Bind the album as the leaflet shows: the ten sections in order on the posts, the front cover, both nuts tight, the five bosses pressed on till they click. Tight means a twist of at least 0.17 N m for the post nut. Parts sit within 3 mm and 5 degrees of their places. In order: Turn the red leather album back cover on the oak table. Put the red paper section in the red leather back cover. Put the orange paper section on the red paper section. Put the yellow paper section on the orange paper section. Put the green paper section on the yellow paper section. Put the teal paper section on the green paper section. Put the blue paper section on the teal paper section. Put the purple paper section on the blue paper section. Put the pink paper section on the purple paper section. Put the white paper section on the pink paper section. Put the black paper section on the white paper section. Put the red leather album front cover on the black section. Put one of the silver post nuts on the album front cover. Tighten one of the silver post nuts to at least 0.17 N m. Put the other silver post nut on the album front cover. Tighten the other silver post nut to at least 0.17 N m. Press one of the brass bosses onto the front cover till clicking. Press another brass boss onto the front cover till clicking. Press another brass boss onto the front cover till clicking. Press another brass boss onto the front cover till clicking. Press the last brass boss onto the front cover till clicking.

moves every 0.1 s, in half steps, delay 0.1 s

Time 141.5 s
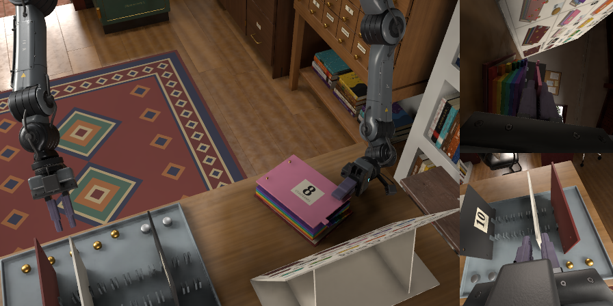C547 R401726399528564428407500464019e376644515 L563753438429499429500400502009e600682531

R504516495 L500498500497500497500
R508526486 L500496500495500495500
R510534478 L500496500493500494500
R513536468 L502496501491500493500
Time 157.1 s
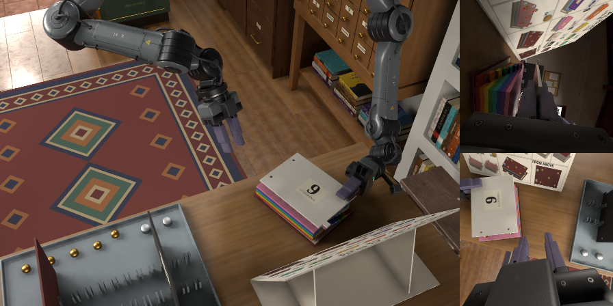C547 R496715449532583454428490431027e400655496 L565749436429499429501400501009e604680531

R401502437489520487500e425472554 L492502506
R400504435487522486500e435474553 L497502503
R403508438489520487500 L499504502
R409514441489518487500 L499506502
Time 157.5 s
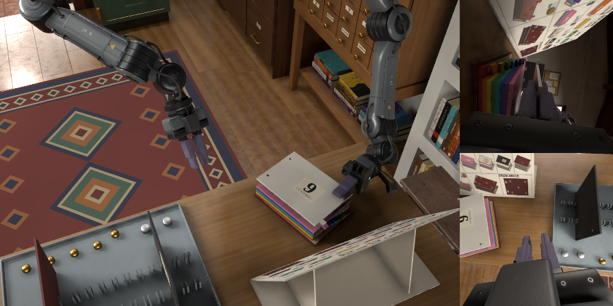C547 R474716435531576443417493444019e384649507 L563750438429499429501400501009e604681533

R413522447489518487500 L499506498
R420530451491518489500 L500506500500500500500
R424534452491516489500 L500504500497500497500
R429534455493514490500 L501500498495500496500
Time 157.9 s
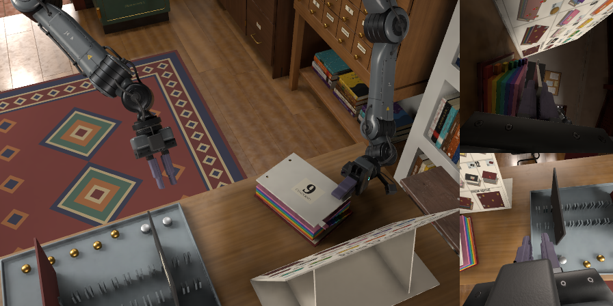C547 R456721423530569434410497456019e378647515 L563752438429499429500400501009e602681532

R443528467493512494500 L500498500497500497500
R461516477495508496500 L500498500497500497500
R482510489497504497500
hold
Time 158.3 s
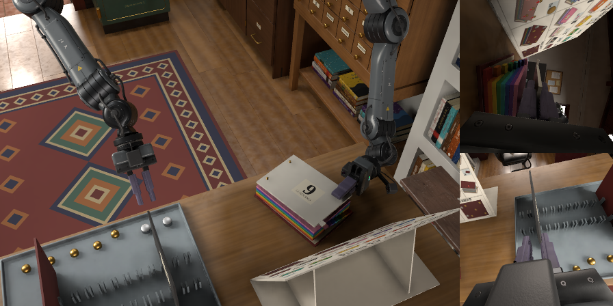C547 R445726417528564429407500463019e377649517 L563752438429499429497400504009e602681532

hold
hold
hold
R501506496 L500498500498500499500
R502516492e507502490 L500498500497500497500
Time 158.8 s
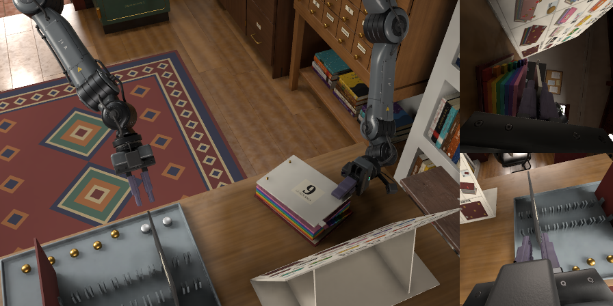C547 R445726417528564428407500463019e377649517 L563751438429499429497400504009e602681532

R506526485 L500496500493500496500
R510532478 L500494500491500493500
R512538470 L500494500493500494500
R514538464 L500496500495500496500
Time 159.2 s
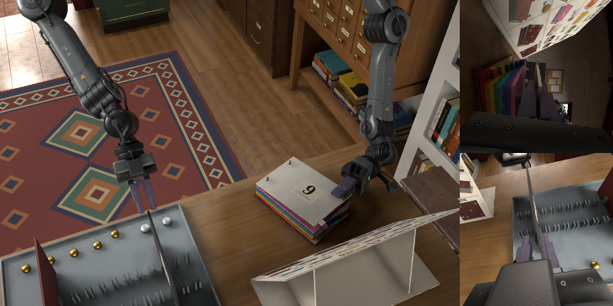C547 R446731413528564428407500463019e381652514 L563751438429499430493401509009e603681532

R513528468
R508516477 L501498498
R505508489
hold
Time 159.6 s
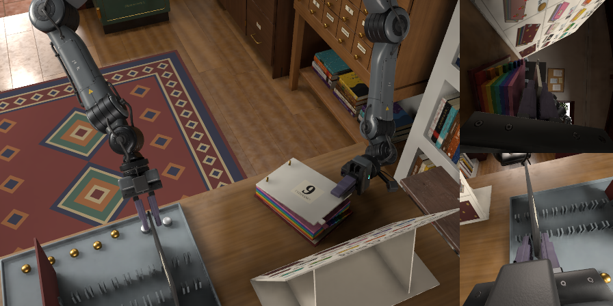C547 R448738407528564428407500463019e388656510 L562750438429498430492401511009e603681532

hold
hold
R498500499500500500481 L502498499500500500518
hold
hold
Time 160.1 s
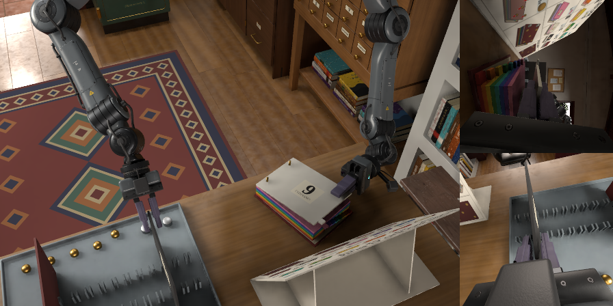C547 R449738407528564428407500463019e388657510 L562750438429498430491401511009e603681532

hold
hold
hold
hold
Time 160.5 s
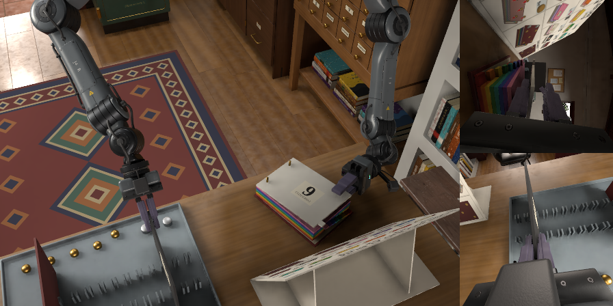C547 R448738407528564428407500463009e388657510 L563750438429498430491401511027e603681532

hold
R500498500 L499500502
R500488500 L506500508
R500472500 L515500514
R501450498 L524500525
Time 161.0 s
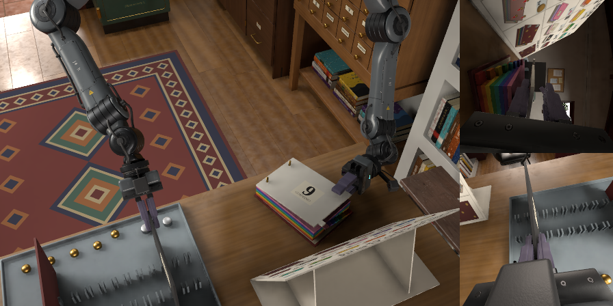C547 R448737407528564429407500463009e388656510 L563750438429498430492401511027e604681532

R501432498 L532500534
R500416500 L539500538
R502402501e469454500 L536492535
R501392498 L526472524502498501500
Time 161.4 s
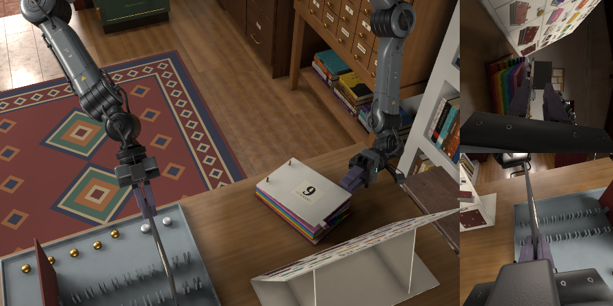C547 R448723407528564429407500464009e382651511 L570750445429499430491401511027e608680537

R502390499500500500500 L512452510504498499500
R510400501499496504500 L494434490509498496500
R522414502495490509500 L478422473516496496500
R542436506490480520500 L467418462519494497500e567430490
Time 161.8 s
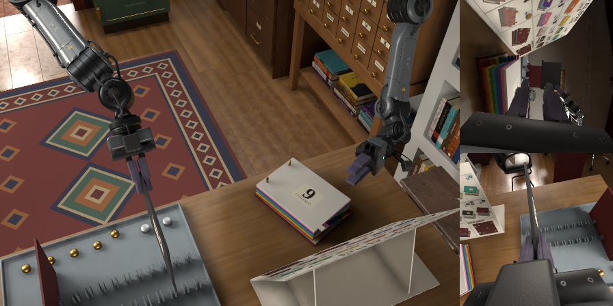C547 R450698407528565429408497461009e377639510 L572738446430504428490401505027e626668543

R561456511488472530500 L461418460522494496500e555434482
R571468514486468534500 L459422455524494494500
R573470514484468533500e525488461 L456426450527494493500
R573476514484466535500e530492461 L447432444531492492500
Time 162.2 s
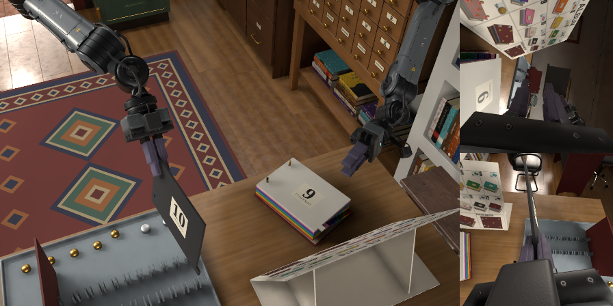C547 R461689409528565429419477447009e380638505 L565723438434517427487401489027e634657540

R573484512486466536500e534498460 L443438438533492493500
R575496513486466536500 L443440436536492491500
R573502512484466535500 L443442438538490492500
R575506513484468533500 L443440438536490491500
